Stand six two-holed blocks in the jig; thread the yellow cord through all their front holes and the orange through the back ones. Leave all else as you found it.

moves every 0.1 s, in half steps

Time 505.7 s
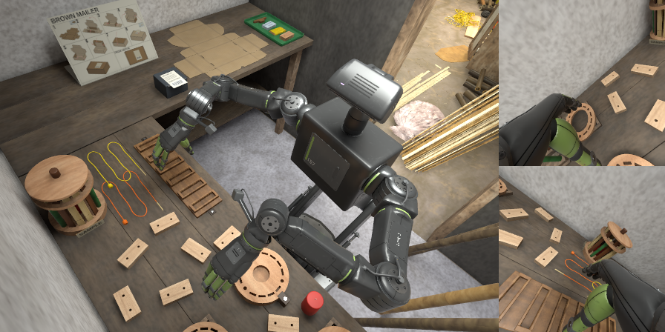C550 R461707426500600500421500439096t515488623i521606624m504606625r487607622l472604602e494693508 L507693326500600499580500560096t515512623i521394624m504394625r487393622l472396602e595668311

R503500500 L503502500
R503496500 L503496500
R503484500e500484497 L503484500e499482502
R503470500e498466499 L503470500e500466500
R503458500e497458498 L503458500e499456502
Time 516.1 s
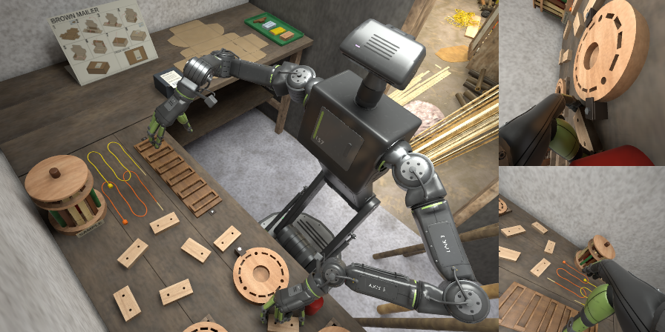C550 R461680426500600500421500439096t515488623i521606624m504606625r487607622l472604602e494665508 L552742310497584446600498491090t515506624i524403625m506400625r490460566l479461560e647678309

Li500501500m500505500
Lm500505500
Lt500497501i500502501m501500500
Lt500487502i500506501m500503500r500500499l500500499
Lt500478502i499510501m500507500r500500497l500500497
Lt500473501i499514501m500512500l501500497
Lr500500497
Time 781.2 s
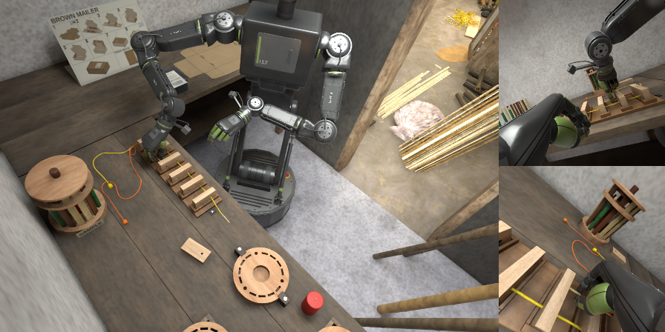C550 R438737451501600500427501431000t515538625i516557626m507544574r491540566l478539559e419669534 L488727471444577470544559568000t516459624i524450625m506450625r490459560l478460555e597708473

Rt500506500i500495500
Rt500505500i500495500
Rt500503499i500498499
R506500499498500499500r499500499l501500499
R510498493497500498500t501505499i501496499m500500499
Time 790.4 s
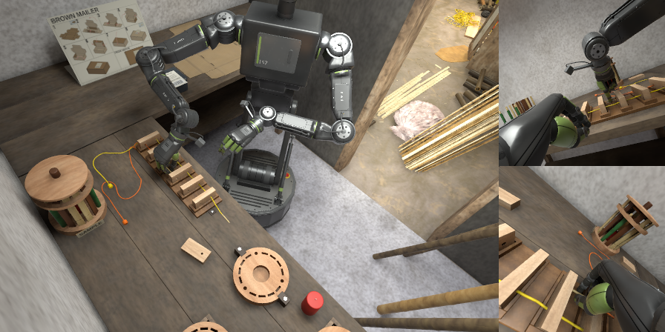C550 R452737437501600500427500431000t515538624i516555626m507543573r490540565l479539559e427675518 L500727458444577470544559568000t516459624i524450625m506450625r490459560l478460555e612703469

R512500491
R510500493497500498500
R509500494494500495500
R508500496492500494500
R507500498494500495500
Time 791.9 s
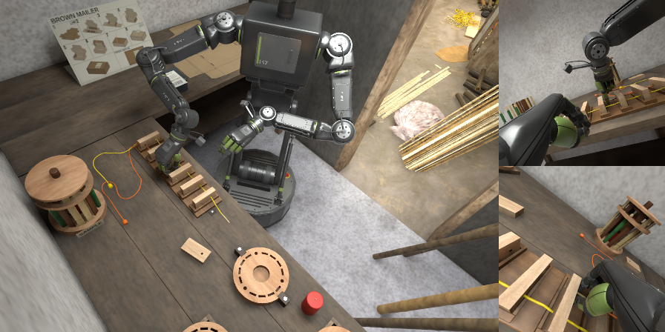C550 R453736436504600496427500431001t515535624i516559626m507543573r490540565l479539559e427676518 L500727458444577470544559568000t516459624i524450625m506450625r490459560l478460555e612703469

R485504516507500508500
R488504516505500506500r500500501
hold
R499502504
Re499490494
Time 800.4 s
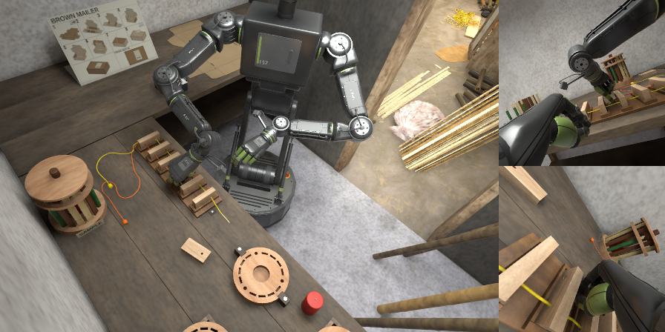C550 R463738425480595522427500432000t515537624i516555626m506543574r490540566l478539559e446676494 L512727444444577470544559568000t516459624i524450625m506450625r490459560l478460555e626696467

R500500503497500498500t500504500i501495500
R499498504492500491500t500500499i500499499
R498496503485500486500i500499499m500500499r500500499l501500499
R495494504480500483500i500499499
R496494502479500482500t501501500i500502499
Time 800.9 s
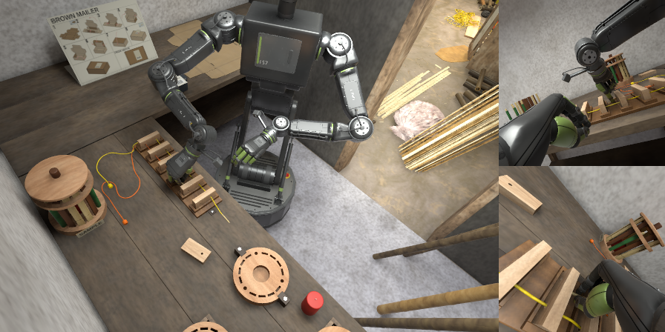C550 R463737425491599510427500432000t515535624i517552626m506543573r490540565l479539559e441677499 L512727444444577470544559568000t516459624i524450625m506450625r490459560l478460555e626696467

R498494503479500482500m500500499r500500499
R498496503484500485500t501503500
R499498502490500490500i500500499
R502500501495500496500i500499500
hold
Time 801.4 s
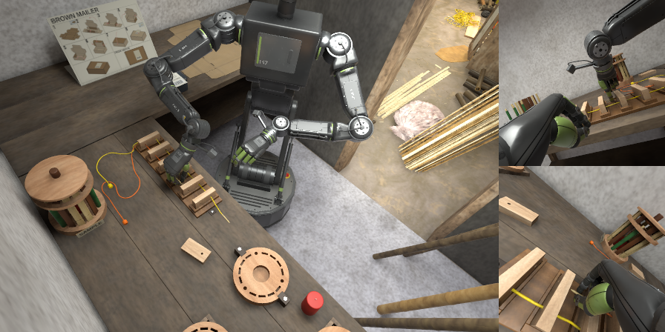C550 R463736425501600500427500431000t515537624i516555625m506544573r490540565l479539558e436678505 L512727444444577470544559568000t516459624i524450625m506450625r490459560l478460555e626696467

hold
hold
hold
hold
R505498496
R512498491t500501500e508492486
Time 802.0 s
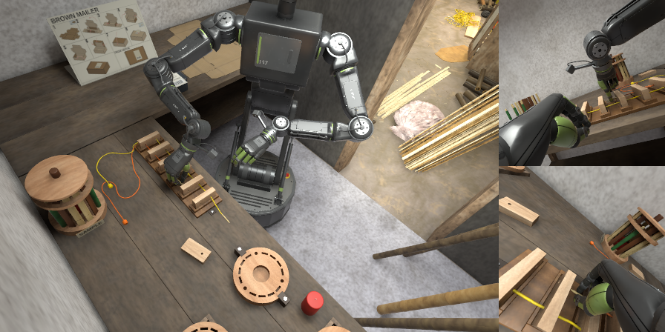C550 R463736424500600500427500431000t515537624i516555625m506543573r490540565l479539558e436678505 L512727445444577470544559568000t516459624i524450625m506450625r490459560l478460555e626696467

R513498490
R510500493
R509500494497500498500t500502499
R506500495494500495500
R505502496492500494500
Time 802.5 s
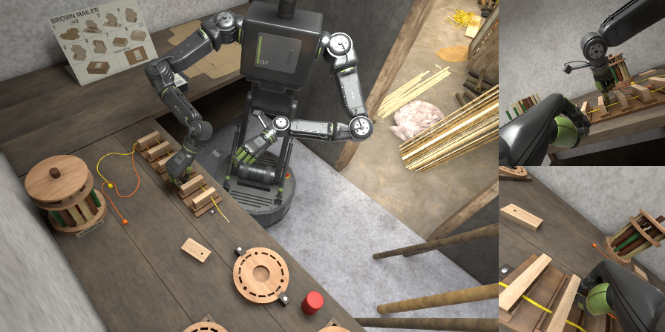C550 R465736422503600497427500431000t515538624i516555625m506543573r490540565l479539558e437677503 L512727444444577470544559568000t516459624i524450625m506450625r490459560l478460555e626696467

R507502498492500494500
hold
R503500500
hold
hold
Rt500501500i500499500
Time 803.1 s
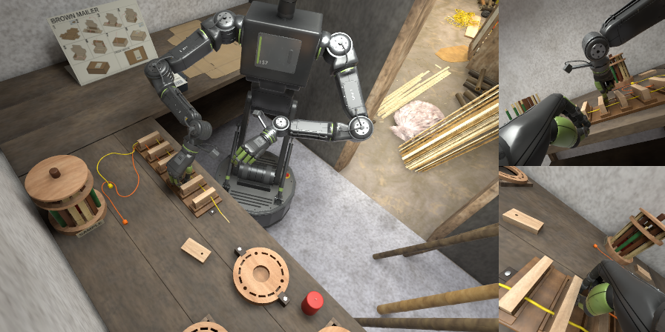C550 R466736421505600494427500431000t515538624i516555625m506543573r490540565l479539558e437678504 L512727444444577470544559568000t516459624i524450625m506450625r490459560l478460555e626696467

R502498501
R500498503t500499500i500501500
R499500504t500497500i500503500
R494504511503500502500t500495500i499505500
R488506516506500505500t500497500i499505500
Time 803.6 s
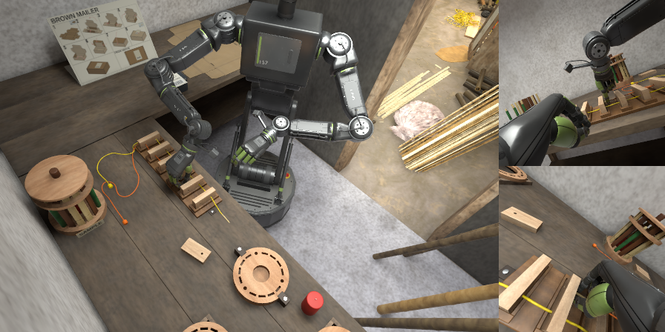C550 R465736423504600496427500431002t515534624i516558625m506544573r490540565l479539558e437678504 L512727444444577470544559568000t516459624i524450625m506450625r490459560l478460555e626696467

R486506519508500506500t500498500m500500501r500500501l500500501
R487506518506500505500t500499500i500503500
Rm500500501
R499502504500500503500t500499500
hold
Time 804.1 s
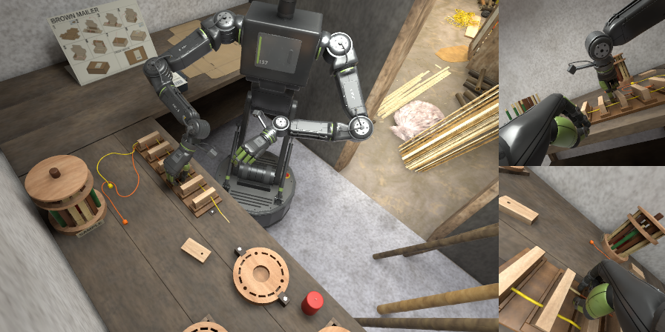C550 R462737425500600499427500431005t515533624i516561625m506544574r490540566l479539559e436677505 L512727444444577470544559568000t516459624i524450625m506450625r490459560l478460555e626696467

hold
R503502500t500504500i500495500
R501502498
Rt500504500i500495500
Rt500504500i501495500
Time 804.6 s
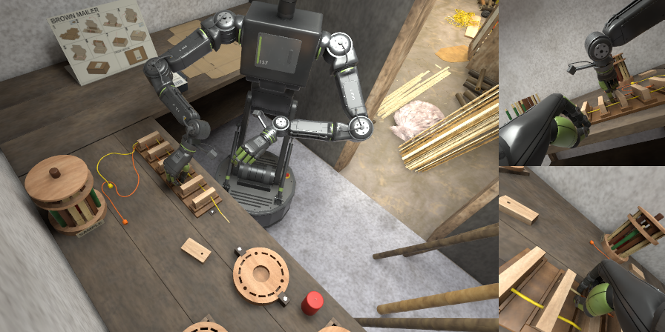C550 R462737425500600499427500431000t515537624i516556626m506544574r490540566l479539559e436677505 L512727444444577470544559568000t516459624i524450625m506450625r490459560l478460555e626696467

Rt500504500i501495500
Rt500504500i501495499
R507500498498500499500t500500499i500498499
R510498493498500496500t500500499m500500499r500500499l500500499
R512498491496500495500
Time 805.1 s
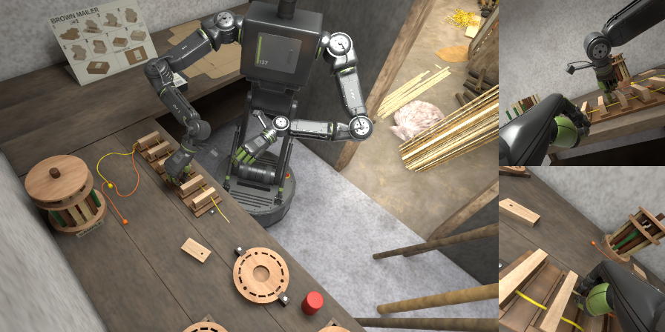C550 R464737424502600499427501431000t515537624i516554625m506544573r490540565l479539559e436678505 L512727444444577470544559568000t516459624i524450625m506450625r490459560l478460555e626696467

R513498490494500495500
R513498490495500496500m500500499
R512500491495500496500
Rl500501500
hold
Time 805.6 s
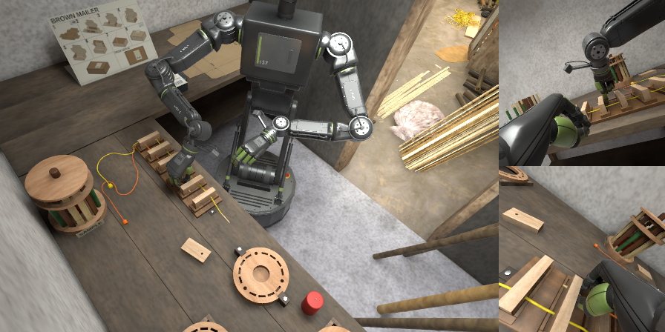C550 R466736421505600495427500431000t515536624i516554625m506544572r490540565l478539558e437678504 L512727444444577470544559568000t516459624i524450625m506450625r490459560l478460555e626696467

hold
hold
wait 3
Ri500499500
R500498503t499500500i500499500
Rt500498500i500502500
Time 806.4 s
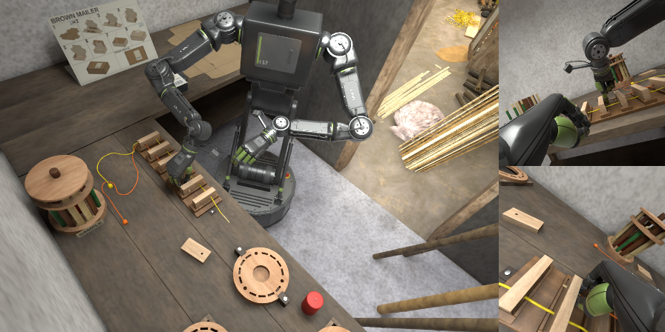C550 R466736422505600495427500431000t515536624i516554626m506544572r490540565l478540558e437678504 L512727444444577470544559568000t516459624i524450625m506450625r490459560l478460555e626696467

R498500503t500495500i499504500
R494502508502500501500t500495500i499505500
R491502516505500504500t500498500i499506500m500500501
R487502520504500505500r500500501l500500501
R484500521504500505500m500500501
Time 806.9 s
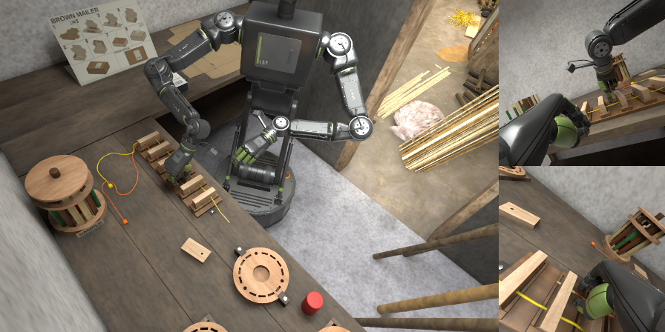C550 R463736425503600497427500431005t515532624i516560625m506544573r490540565l478540559e436678506 L512727444444577470544559568000t516459624i524450625m506450625r490459560l478460555e626696467

R486502519505500504500m500500501
R489502514505500504500
R496502509
hold
hold
Rt500504500i500495500
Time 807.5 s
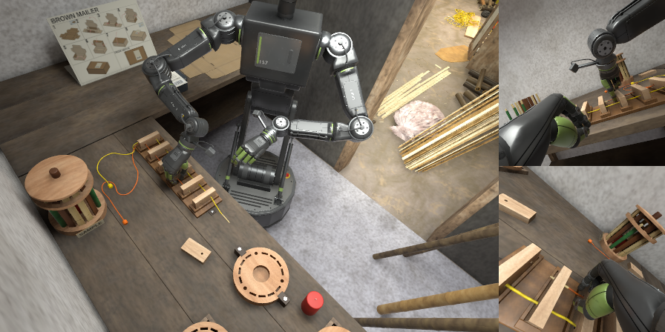C550 R461736427501600500427500431005t515533624i515561626m506544574r490540566l478540559e434677507 L512727444444577470544559568000t516459624i524450625m506450625r490459560l478460555e626696467

R504500501
Rt500504500i501494500e502490491
Rt500504500i501494500
Rt500504500i501494500
Rt500504500i501494499
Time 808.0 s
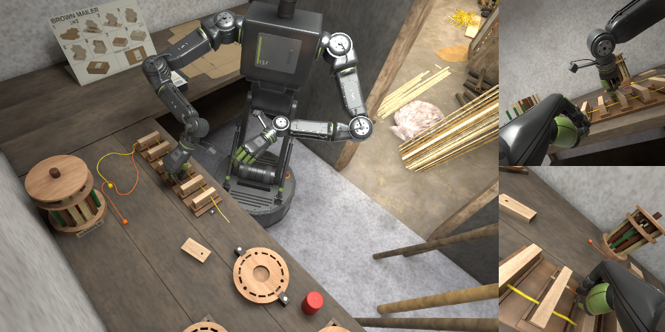C550 R461736427500600500427500431000t515538625i517553626m506544574r490540566l478540559e434676506 L512727444444577470544559568000t516459624i524450625m506450625r490459560l478460555e626696467

R504500498498500499500t500505500i501493498
R509500492497500498500t500506500
R513502490497500498500t500508499
R513502490497500498500t500504499i500496499
R513500490495500496500t501505498m500500499r500500499l501500499
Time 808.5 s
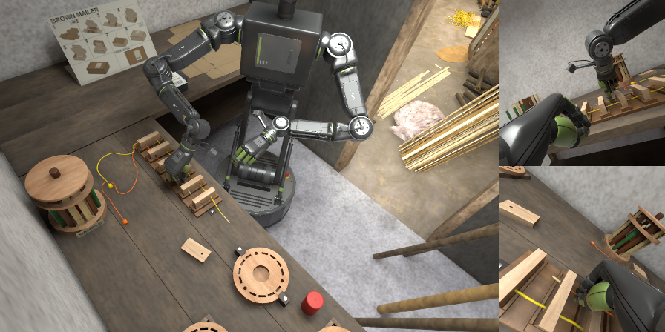C550 R464736424503600497427500431000t514539626i516553626m506544574r490540566l478540559e435677505 L512727444444577470544559568000t516459624i524450625m506450625r490459560l478460555e626696467

R512500487495500496500
R512502487497500498500
R513500490497500498500m500500499
R508500496
R503500500
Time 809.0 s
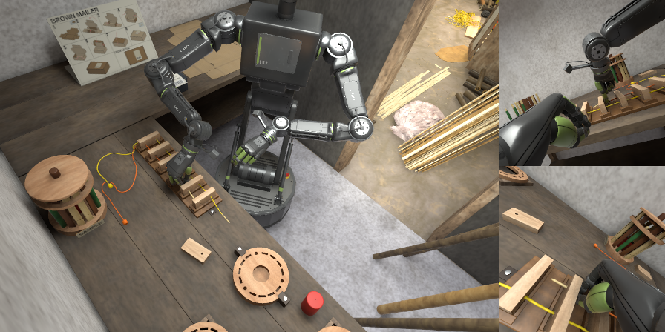C550 R466736422505600495427500431000t515538625i517552626m506544573r490540565l479540558e437678504 L512727444444577470544559568000t516459624i524450625m506450625r490459560l478460555e626696467

hold
hold
Rt501504498i501497499 L512502491
R502498501t501500499i500502500m500500501 L521502478
Rt501496499i499509500r500500501l500499501 L530500470
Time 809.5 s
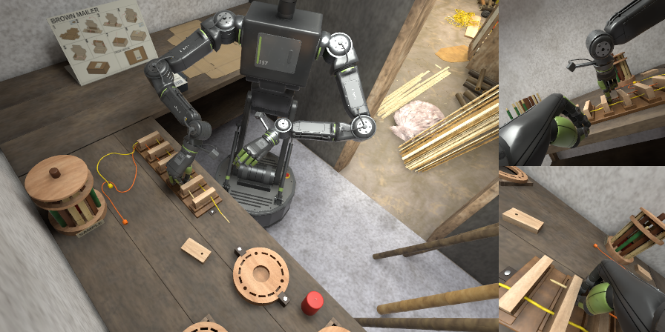C550 R466736421505600495427500431000t515536625i517551625m506544573r490540565l479540558e437678504 L515727441444577470544558568000t516459624i524450625m506450625r490459560l478460555e628695467

R500498503t500496499i498515501m500500502 L534500465
R500486503503500502500i499510499l500500501 L535500464
R502468501506500505500i500504499 L534500465
R509454494510500510500 L529502472
R518452486513500512500 L523502480
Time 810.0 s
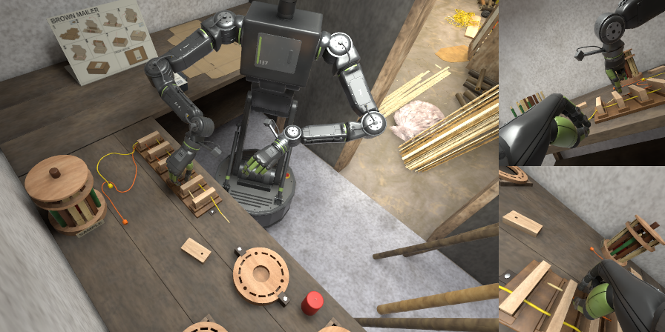C550 R467728421500600500427500431005t515532624i516562625m506544575r490540566l479539559e438675501 L523727432444577470544558568000t516459624i524450625m506450625r490459560l478460555e636690468

R529468472515500514500 L513502490
R537490460514500511500
R535516464513500512500
R528534473513500512500
R514544488512500511500 L500500503
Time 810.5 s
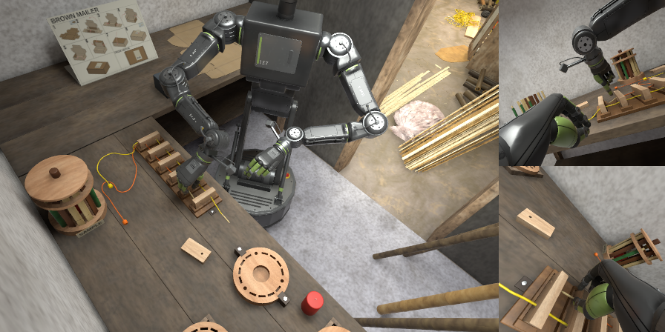C550 R474730412488598514427501432005t515532624i516562625m506544575r490540566l479539559e453674488 L524727431444577470544558568000t516459624i524450625m506450625r490459560l478460555e637690469

R505546496508500509500e533508482
R500538503
R500526503
R499514502
R500506503
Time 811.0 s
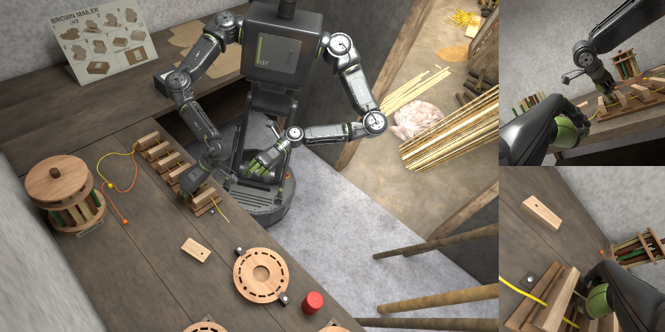C550 R474737412485598516427501432005t515532624i516562625m506544575r490540566l479539559e458676486 L524727431444577470544558568000t516459624i524450625m506450625r490459560l478460555e637690469

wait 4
L499502502
L498502503
hold
hold
hold
R499502502t500504500i500497500
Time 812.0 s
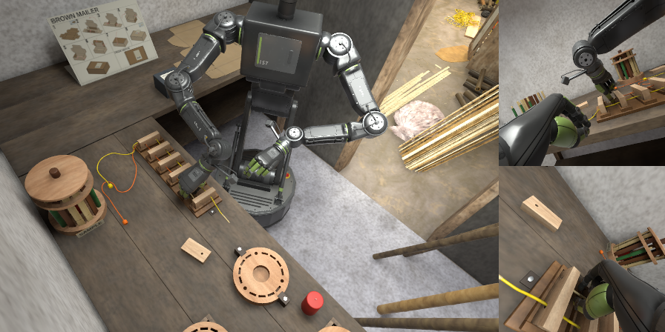C550 R475738412486598516427501432005t515532624i516562625m506544575r490540566l479539559e458676486 L524727431444577470544558568000t516459624i524450625m506450625r490459560l478460555e637690468

R499504502
Rt500504500
Rt500504500i500497500
Rt500504500
Rt500504500i500497500
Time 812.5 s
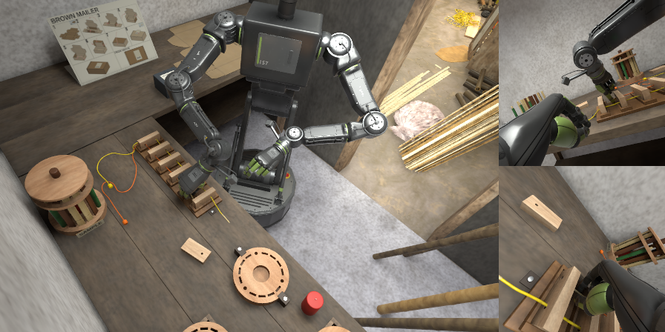C550 R474738412486598516427501432000t515538624i516557625m506544575r490540566l479539559e458676486 L524727431444577470544558568000t516459624i524450625m506450625r490459560l478460555e637690468

R500500500497500498500t500504500i500497500
R500498500494500495500t500501500i499500500m500500499
R500496503489500492500i500500499l500500499
R502494501485500486500t500500499m500500498r500500499 L499500502
R500496500484500485500t500502499i500498500
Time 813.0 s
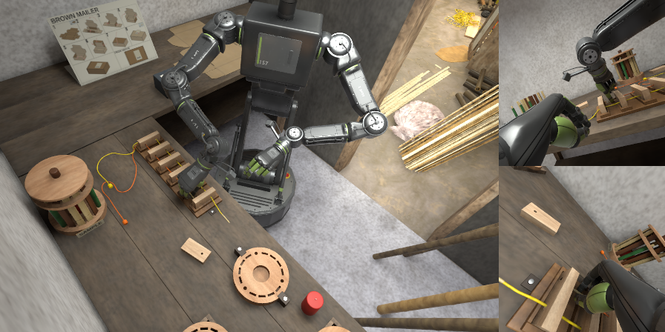C550 R475737412492599509427500432000t515539625i516557625m506544574r490540565l479539559e454677488 L524727431444577470544558568000t516459624i524450625m506450625r490459560l478460555e637690468

R500496500485500486500
R502498501490500490500
R502498501492500494500
hold
hold
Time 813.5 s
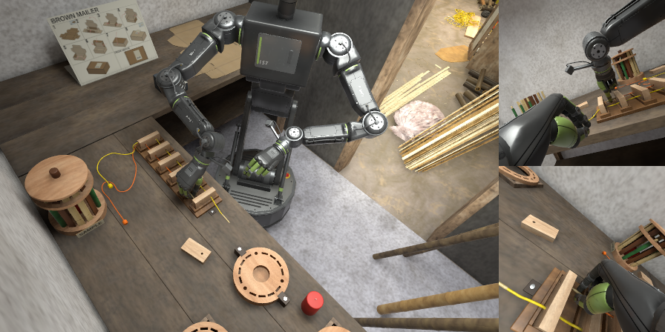C550 R475736411500600500427500431000t515539624i516557626m506544573r490540565l479539559e449678492 L524727431444577470544558568000t516459624i524450625m506450625r490459560l478460555e637690468

hold
R507500500
R511500498
R512500497
R509500494498500499500
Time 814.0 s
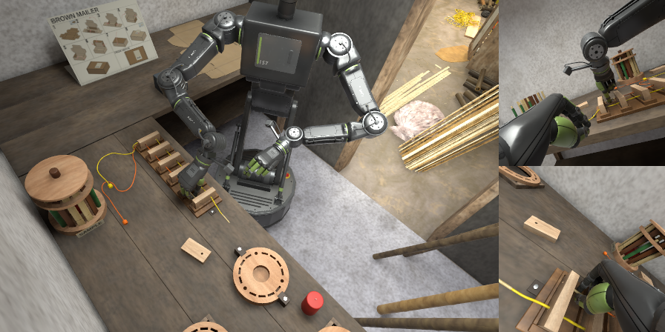C550 R477736411500600500427500431000t515540624i516557626m506544573r490540565l479539559e451678491 L524727431444577470544558568000t516459624i524450625m506450625r490459560l478460555e637690468

R508500493495500496500
R505500496493500492500
R504502498493500492500
R501502498494500495500
hold
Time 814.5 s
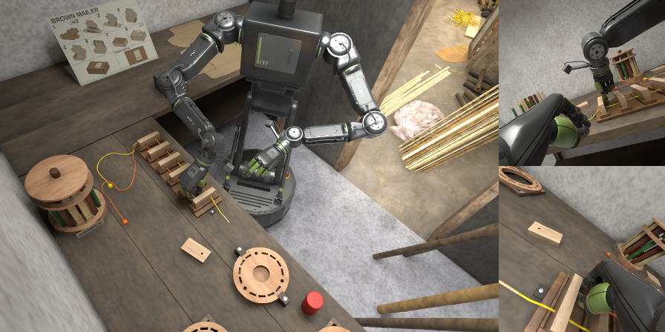C550 R479736409505600495427500431000t515540624i516557626m506544573r490540565l479539559e450679492 L524727431444577470544558568000t516459624i524450625m506450625r490459560l478460555e637690468

R502500501
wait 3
Rt500501500i500499500
R500500503t500499500i500501500
R499500504t500497500i500503500
R490502510503500502500t500494500i499506500
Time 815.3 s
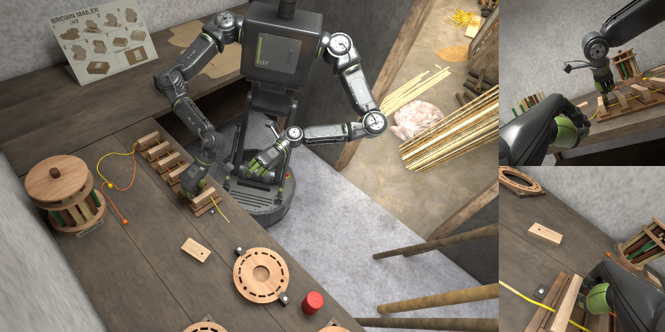C550 R479736409505600495427500431000t515538624i516558626m506544573r490540565l479539559e450679492 L524727431444577470544558568000t516459624i524450625m506450625r490459560l478460555e637690468

R484506515506500505500t500494500i499504500m500500501r500500501
R482506517508500506500l500500501
R484506515505500506500
R490504510502500504500
R498502506502500501500
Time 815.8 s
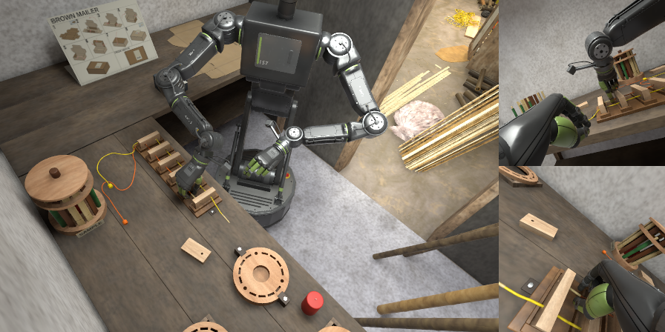C550 R474737412501600499427500431005t515533624i515561626m506544574r490540566l478539559e448679493 L524727431444577470544558568000t516459624i524450625m506450625r490459560l478460555e637690468

Rm500499501
hold
Rt501505500i501494500
hold
R500500500t500505500i501494500
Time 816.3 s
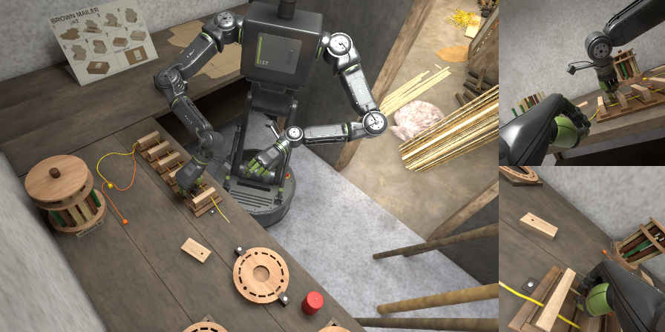C550 R475737412501600500427500431000t515537624i516556626m506543575r490540566l478539559e448679493 L524727431444577470544558568000t516459624i524450625m506450625r490459560l478460555e637690468

Rt500504500i501494499
Rt500504500
Rt500501499i500498499m500500499
Rr500500499l500500499
Rm500500498
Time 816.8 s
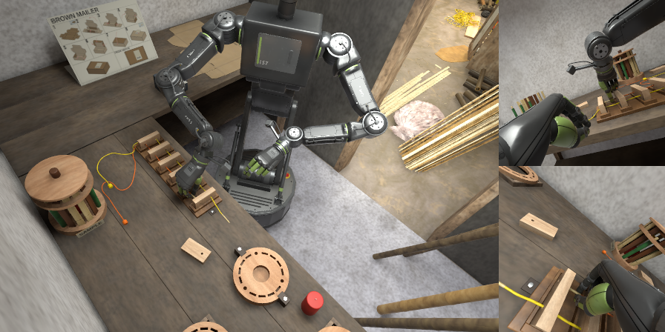C550 R475737412501600500427500431000t515537624i516554625m506543574r490540565l478539559e449679493 L524727431444577470544558568000t516459624i524450625m506450625r490459560l478460555e637690468

Rt500501500
hold
hold
R504500498498500499500
R509498494495500496500
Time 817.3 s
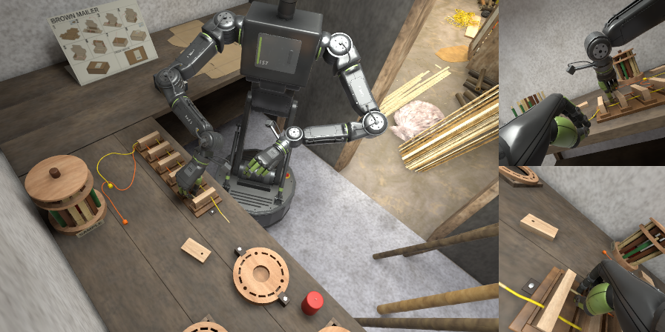C550 R475737411501600499427500431000t515537625i516554625m506543573r490540565l478539559e449679493 L524727431444577470544558568000t516459624i524450625m506450625r490459560l478460555e637690468

R512498491495500496500e506492492
R511498488495500496500
R512498487495500496500i500499500r500501499
R512502491495500496500
R508500496
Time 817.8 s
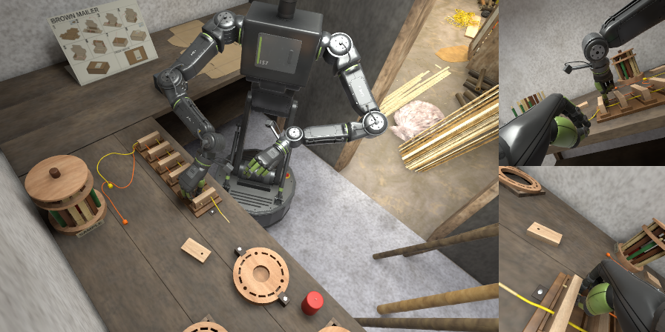C550 R478736408505600495427500431000t515537624i516555626m506543573r490541564l478539559e450678491 L524727431444577470544558568000t516459624i524450625m506450625r490459560l478460555e637690468

R503500500498500499500
hold
hold
hold
R500500503i500499500
Rt500499500i500501500
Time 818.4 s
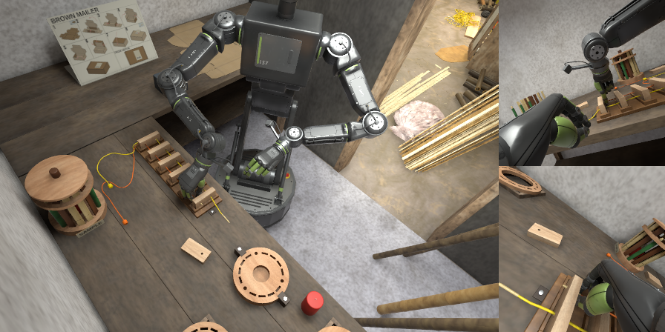C550 R479736408505600495427500431000t515537624i516555626m506543573r490541564l478539559e450679491 L524727431444577470544558568000t516459624i524450625m506450625r490459560l478460555e637690468

R498500503t500496500i500503500
R493500510502500501500t500494500i499506500
R488500516505500504500i499507500m500500501r500500501
R486502519505500504500t500498500i499504500l500500501
R483502520505500504500m500500501r500500502
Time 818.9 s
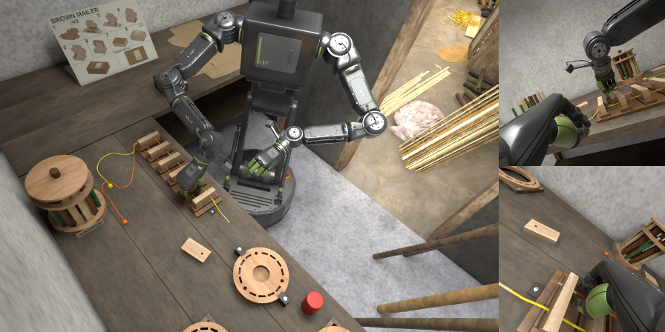C550 R476736411503600497427500431005t515532624i515561626m506543573r490541565l478539559e449678493 L524727431444577470544558568000t516459624i524450625m506450625r490459560l478460555e637690468

R486502519506500505500
R489502514504500505500l501500500
R494502508
R496502505
hold
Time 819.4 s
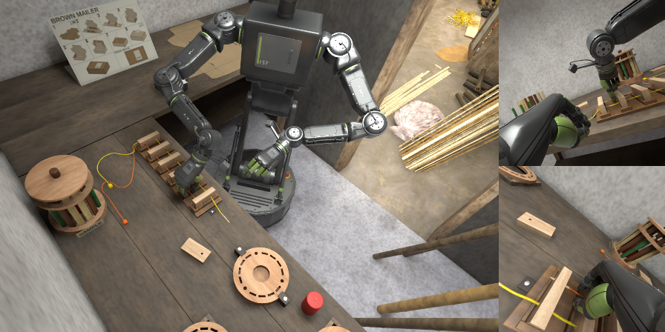C550 R473736413500600500427500432005t515532624i515561626m506543574r490541566l479539559e447678494 L524727431444577470544558568000t516459624i524450625m506450625r490459560l478460555e637690468

hold
Rt500506500i501494500r500499500
hold
Rt500505500i501493500
Rt500505500i501494500
Rt500505500i501494499
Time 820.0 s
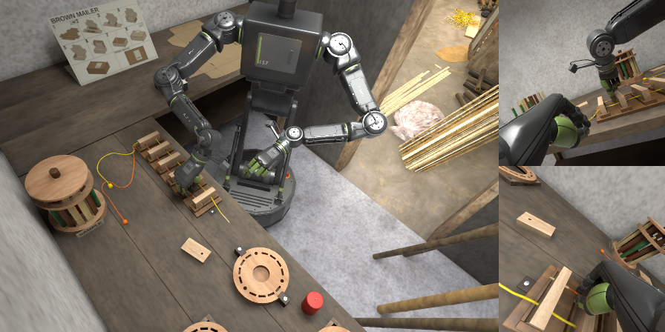C550 R473736413500600500427500432000t515538625i516554626m506543574r491540566l479539559e447678494 L524727431444577470544558568000t516459624i524450625m506450625r490459560l478460555e637690468

Rt500506500i501493498
Rt500508499
Rt500505498i500496499
Rr500500499
R506502499m500500499l500500499
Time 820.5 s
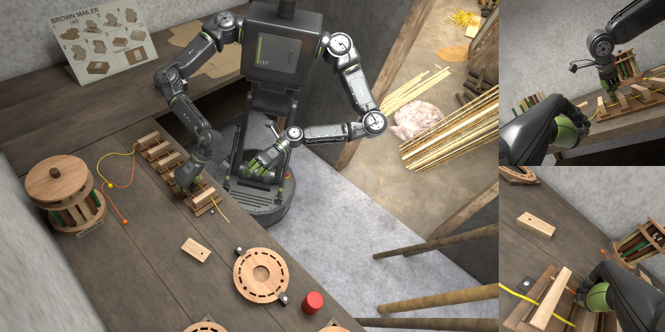C550 R473736413500600500427500432000t515538625i516552626m506543574r491540566l479539559e447678494 L524727431444577470544558568000t516459624i524450625m506450625r490459560l478460555e637690468

R509502494498500499500
R510502490498500496500r499501499
R511500488496500495500m500500499
R514500488495500496500
R514500488495500496500
